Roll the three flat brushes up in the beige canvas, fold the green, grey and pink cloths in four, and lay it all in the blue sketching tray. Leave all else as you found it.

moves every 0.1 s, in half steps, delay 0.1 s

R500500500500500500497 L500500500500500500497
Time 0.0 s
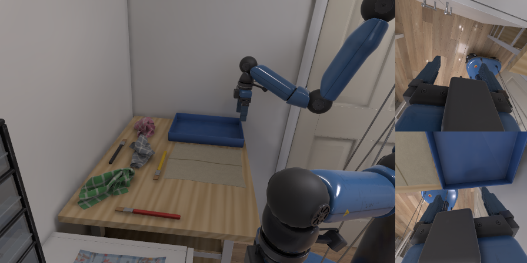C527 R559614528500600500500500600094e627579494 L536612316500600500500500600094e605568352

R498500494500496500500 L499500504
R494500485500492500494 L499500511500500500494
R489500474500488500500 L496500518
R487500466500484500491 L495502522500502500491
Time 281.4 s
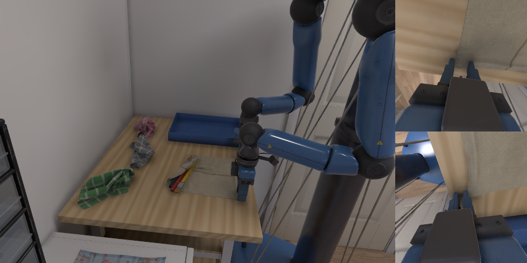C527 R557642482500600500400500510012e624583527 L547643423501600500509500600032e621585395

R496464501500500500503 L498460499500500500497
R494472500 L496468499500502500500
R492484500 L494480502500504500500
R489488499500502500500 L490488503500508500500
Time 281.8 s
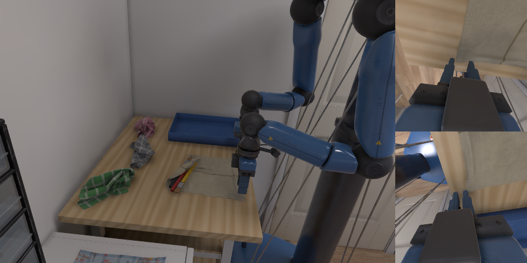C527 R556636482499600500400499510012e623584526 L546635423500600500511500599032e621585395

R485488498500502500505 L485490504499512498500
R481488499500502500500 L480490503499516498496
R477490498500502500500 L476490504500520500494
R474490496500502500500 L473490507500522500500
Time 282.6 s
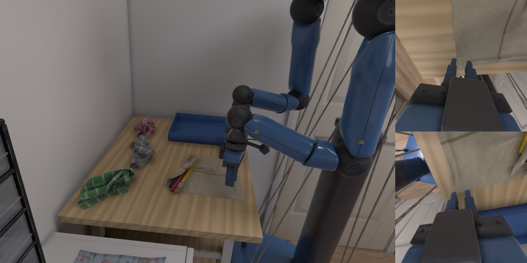C527 R547632481499600500401500514020e616586520 L536631425501600500539500592019e610587399

R465494495500504500503 L463494510500532500500
R464494495500504500500 L463496508500532500500
R466494497500504500500 L463494508501532502496
R466494497500504500500 L461494508501532502500
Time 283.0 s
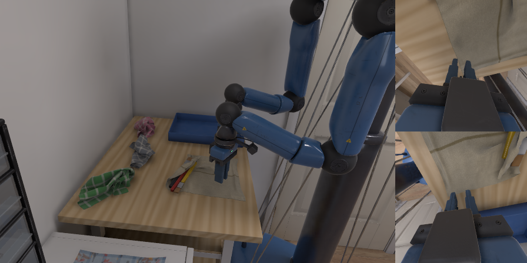C527 R539630480500600499401500517023e610587516 L528630427501600500561500580014e602588402

R465496495500504500503 L463496510500532500500
R465498495500504500500 L463498510500532500500
R467498494500504500500 L463498510500532500496
R470496495501504502500 L465498509500530500500
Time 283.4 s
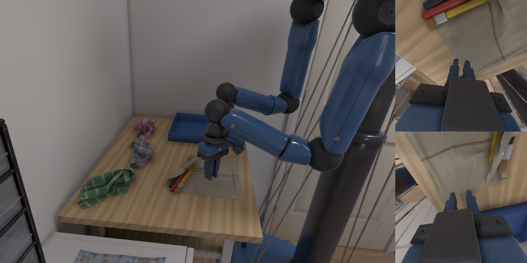C527 R531630479500600499402500520026e603588512 L519629429501600500578500562010e594588405

R470498495501504502500 L469498508500528500500
R470500495500504500500 L469500508500526500500
R471502493500504500500 L467502509500528500500
R469504494500504500500 L465504509500530500500
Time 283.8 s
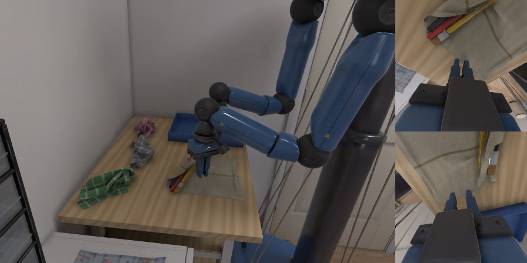C527 R525629478500600500403500523026e597588509 L512629431501600500590499544010e587587407

R465504493500504500500 L463504510500532500503
R464506491500506500500 L461506510501532502500
R464508491 L461508510501534502500
R466508490500504500500 L461510510500534500500
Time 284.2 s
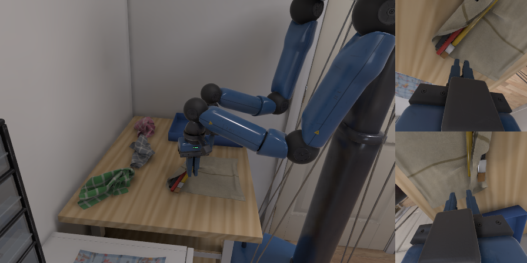C527 R517631476500600500404500526026e590587507 L504631433501600499598500520010e579585410

R466510490500506500500 L459510511500534500494
R464510491 L461510510500534500500
R466510490501504502500 L464510512500532500500
R469510492501506502500 L466510511500530500500
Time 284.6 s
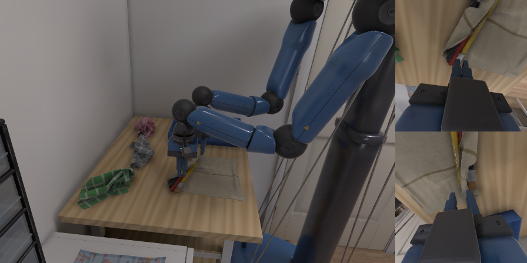C527 R509633473500600500404500529026e583586504 L495633435501600499600499494005e571583412

R471508491 L468508511501530502500
R473508493500504500500 L469508508501526502500
R478508493 L473508507500522500495
R480508495500502500500 L479506506500520500500
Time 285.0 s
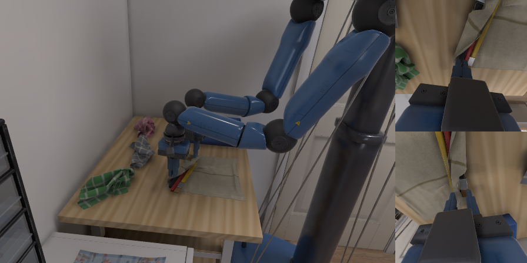C527 R503635472500600500405500533026e578585502 L488635438501600499596499473000e565580414

R484506496500502500500 L483506505502516499500
R489502497 L488504503502510499500
R493502498 L492502502501506502500
R498500499
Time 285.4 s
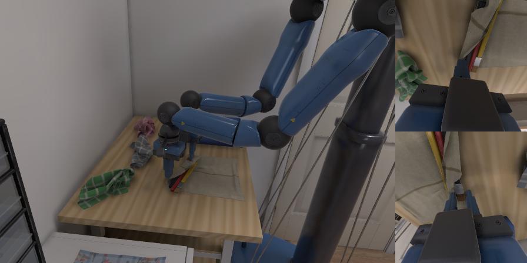C527 R500637471500600500406500534026e574583500 L484636438501600500593499463000e560578415

L501500502500502500500
R502500499500502500500
hold
R500500500
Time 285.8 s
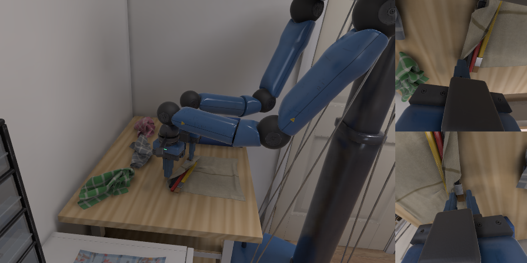C527 R500637471500600500406500534026e574583500 L484637439501600500592499462000e560578415

R500500500 L499500498
R500506500 L499506496
R502512499 L498514494
R502516499 L498518492
R500516500 L498520494
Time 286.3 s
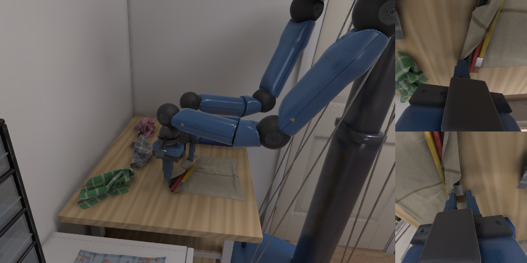C527 R500638471500600500406500534026e574583500 L484638438501600500592499462000e560578415

R500514500 L499518496
R500512500 L499516498
R500510500 L500516500
R502514499 L502516501
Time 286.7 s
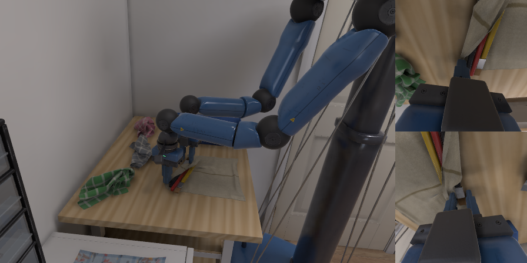C527 R499641470500600500406500534026e574583500 L483642437501600500592499462000e560577415

R502516499 L500512500
L498510501
R500518500
hold
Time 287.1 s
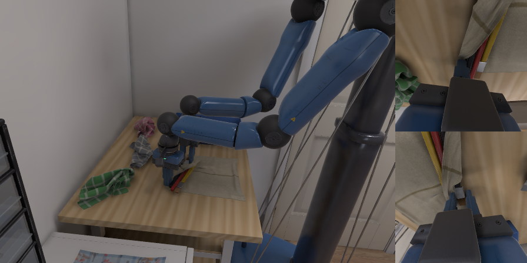C527 R500641470500600500406500534025e574583500 L484645437500600500592500462000e559577415

hold
R502510499 L498504499
R502502499
R500496500
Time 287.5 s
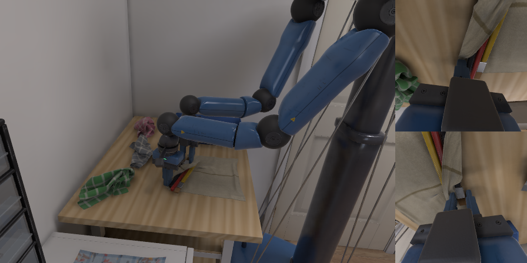C527 R500641470500600500406500534025e573583500 L484645437500600500592500462000e559577415

R501490504
R507490517
R512494530
R514498536
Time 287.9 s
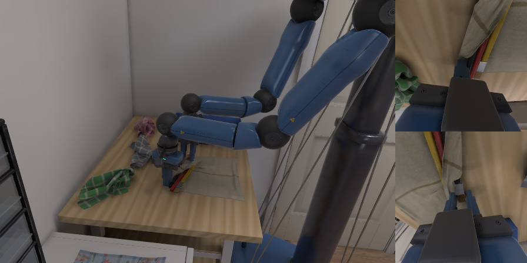C527 R501639473500600500406500534026e575584501 L483645437501600500592500462000e559577415

R513500534
R508506521
R502512508
R500510500
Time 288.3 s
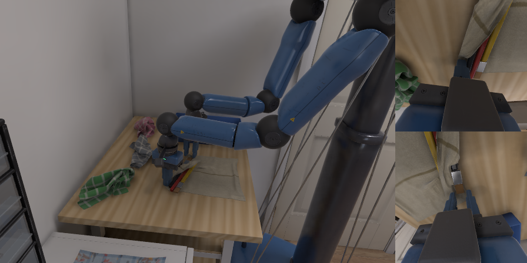C527 R503640479500600500406500534026e579585504 L483645437500600500592500462000e559577415

hold
hold
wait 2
R500504500
R500506500
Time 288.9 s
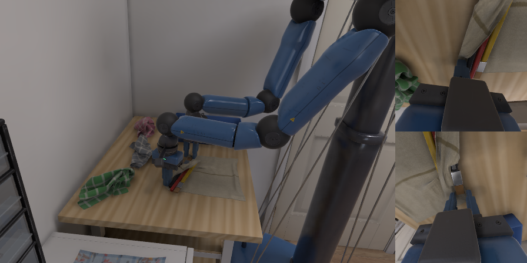C527 R503641479500600500406500534026e579585504 L483645437500600500592500462000e559577415

R500508500
R498510501
R498510501
R500508500
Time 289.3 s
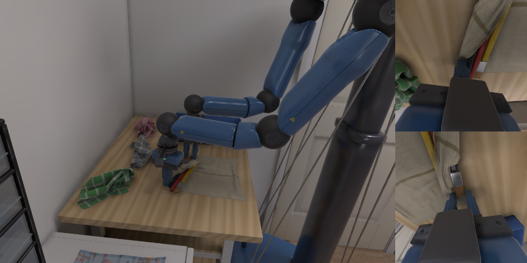C527 R503643479500600500406500534026e579585504 L483645437500600500592500462000e559577415

hold
R500502500
hold
hold
R500500500500500500496
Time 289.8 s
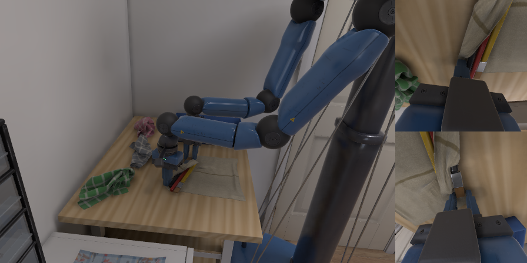C527 R503644479500600500406500534026e579585504 L483645437500600500592500462000e559577415

hold
hold
hold
R499500498500500500496
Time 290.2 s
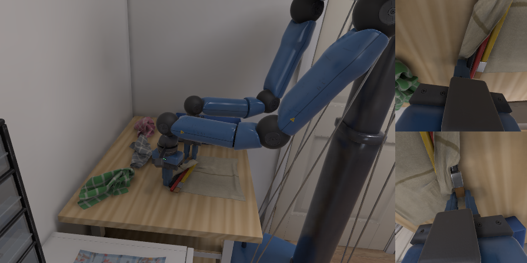C527 R503644479500600500406500534022e579585504 L483645437500600500592500462000e559577415

hold
hold
R500500500500500500496
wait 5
R501498502
R501496502
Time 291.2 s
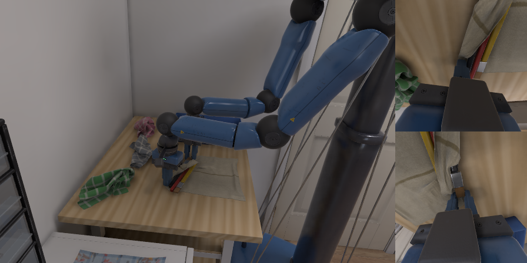C527 R503644479499600500406499534019e579585504 L483645437500600500592500462000e559577415

R501494504
R502494506
R503496510
R505498511
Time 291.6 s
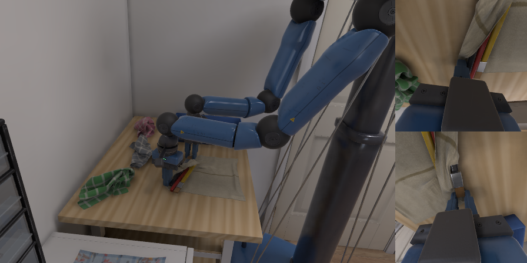C527 R504643480500600500406499534019e580585504 L483645437500600500592500462000e559577415

R506498515
R508498521
R509500525
R509500525
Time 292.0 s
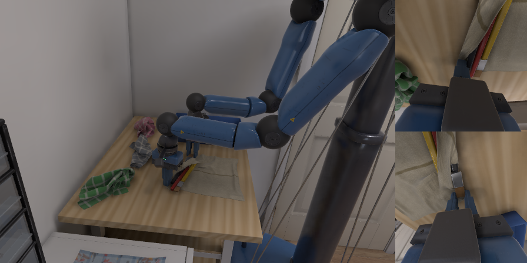C527 R505642484499600500406499534019e582586505 L483645437501600500592500462000e559577415

R508500523
R510500522
R507500517
R503500512
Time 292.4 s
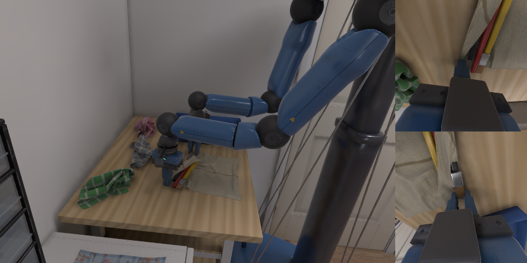C527 R507642488499600500406499534019e584586507 L483645437501600500592500462000e559577415

hold
R501500504
hold
hold
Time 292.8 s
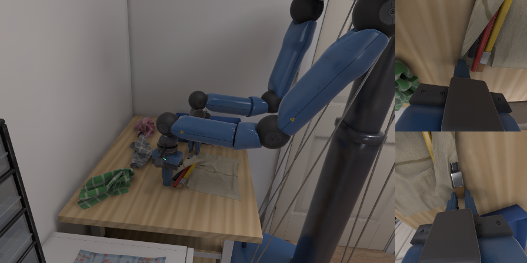C527 R507642489499600500406499534019e585587507 L483645437501600500592500462000e559577415

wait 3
L501506498
hold
L501508498
hold
hold
R500500500
hold
R501500502
R502500506
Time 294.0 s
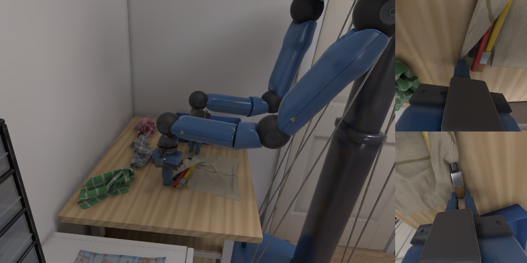C527 R507642489499600500406499534019e585587507 L483645437500600500592500462000e559577415

R502500506
R502500506
R502500508
R502500508
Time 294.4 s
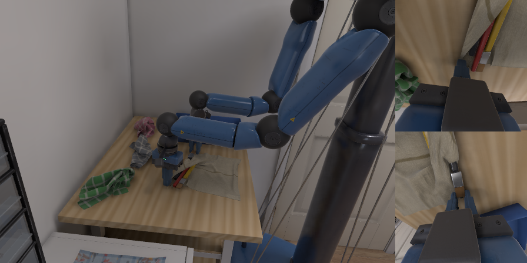C527 R507642490499600500406499534019e586587508 L483645437500600500592500462000e559577415

R502500508
R503500510
R503500510
R503500510
